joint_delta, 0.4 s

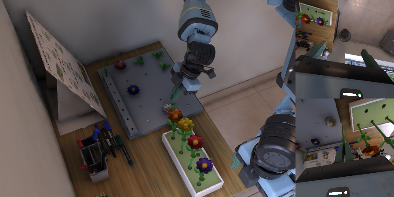R joints 87 55 -95 121 52 -73 74, 444 -241 198, 39 0 -92, 1 100 0, 6. L joints 119 35 -90 83 -75 103 -130, 500 208 466, 0 0 -100, 0 100 0, 110. Torso joints 508. Base. Camera 812 362 1178, -24 -53 -81, -91 41 -1

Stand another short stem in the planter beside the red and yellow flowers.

R482346498520463401646494 L499500500500500499500500 B500500500
